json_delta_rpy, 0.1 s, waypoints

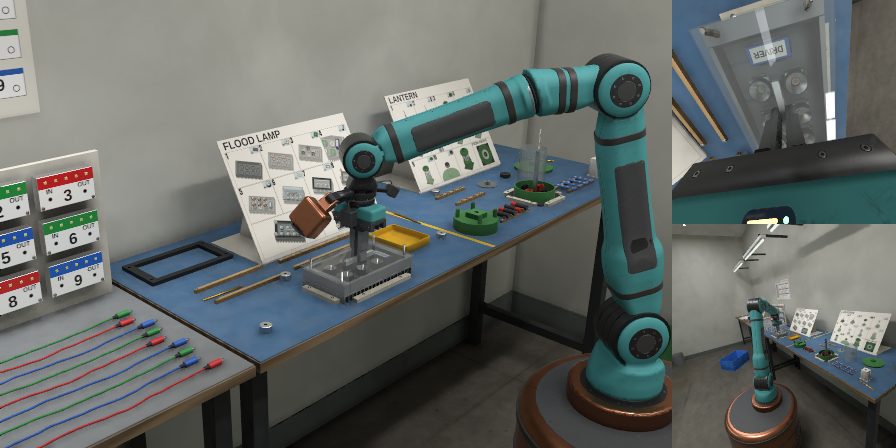R 497 493 60, 0 0 -100, -100 4 0, 8. Base. Camera -501 1696 730, 62 -70 -36, -75 -66 1

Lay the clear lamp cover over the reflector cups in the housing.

{"arm": {"position": {"x": 0.6, "y": 0.4, "z": 0.3}, "rotation": {"roll": -0.1, "pitch": -0.1, "yaw": 0.8}, "grip": 0.14}, "base": {"forward": 0.0, "left": -0.4, "turn_left": 0.0}}
